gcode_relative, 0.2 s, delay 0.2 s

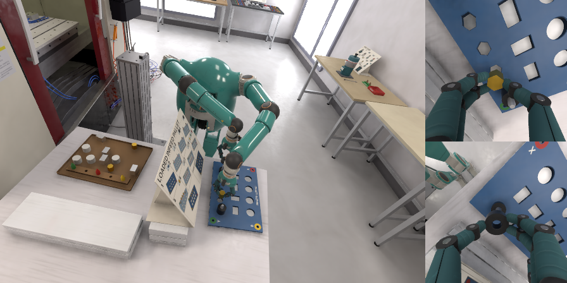R 408 214 126, -1 -2 -100, 53 85 -2, 33, tips 0 -25 145, 12 25 146, -12 24 146. L 594 241 85, 0 -2 -100, 38 93 -2, 19, tips 0 18 145, 12 -20 146, -12 -17 146. Base. Camera 1236 186 969, -74 -5 -67, -20 97 15

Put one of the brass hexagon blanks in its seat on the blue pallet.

T1 G91 G1 X-0.7 Y0.7 Z-1.6 A0.4 B0.0 C0.0 S17.6
T2 G91 G1 X0.7 Y-0.2 Z-1.6 A0.0 B0.0 C0.0 S4.6
